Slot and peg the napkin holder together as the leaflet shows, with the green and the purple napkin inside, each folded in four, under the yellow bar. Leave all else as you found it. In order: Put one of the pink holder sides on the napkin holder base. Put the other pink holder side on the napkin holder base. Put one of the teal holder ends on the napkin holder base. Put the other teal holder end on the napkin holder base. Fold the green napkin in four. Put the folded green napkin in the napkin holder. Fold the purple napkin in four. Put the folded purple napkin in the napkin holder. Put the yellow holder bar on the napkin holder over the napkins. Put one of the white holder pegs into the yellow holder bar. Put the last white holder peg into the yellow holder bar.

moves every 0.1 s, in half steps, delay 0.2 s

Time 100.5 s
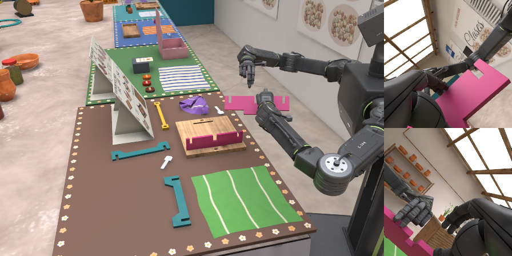C531 R554637563493571430493429430030t512518604i520561605m505561605r492534555l482533550e616646646 L570652544508571570494571429072t513503605i520417606m505418605r491464547l482465543e597650433

B532446544
B530449542
B528453539
B525457535
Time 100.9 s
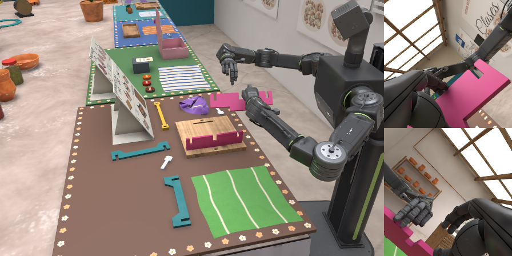C531 R538637571503571429503429429030t512518604i520561605m505561605r492534555l482533550e588646662 L556652554498571571504571429072t513503605i520417606m505418605r491464547l482465543e599650448

B522462531
B520466528
B517471524
B514476519
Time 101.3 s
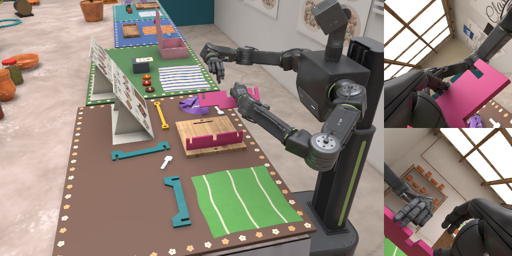C531 R524637575511571430511429430030t512518604i520561605m505561605r492534555l482533550e561646672 L544652561490571570512570430072t513503605i520417606m505418605r491464547l482465543e599650462

B510481515
B507487511
B504493506
hold
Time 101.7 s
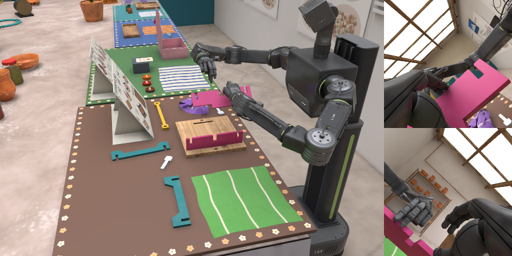C531 R518637577515571431515429431030t512518604i520561605m505561605r492534555l482533550e552646675 L538652564487571569515571431072t513503605i520417606m505418605r491464547l482465543e598650466

hold
hold
hold
hold
